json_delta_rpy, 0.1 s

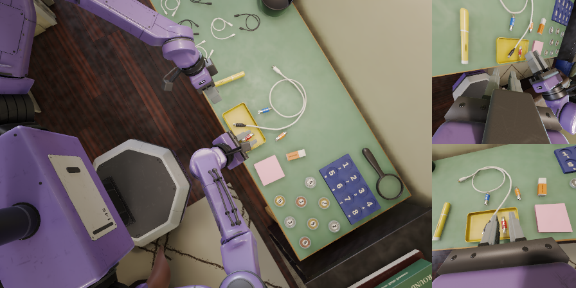R 542 -65 65, 73 4 -68, 5 -100 0, 23. L 513 94 118, 15 -56 -81, -15 -83 54, 22. Camera 419 -94 998, 3 7 -100, 87 -50 -1

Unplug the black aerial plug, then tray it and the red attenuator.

{"right": {"position": {"x": -2.8, "y": -4.6, "z": 12.6}}}
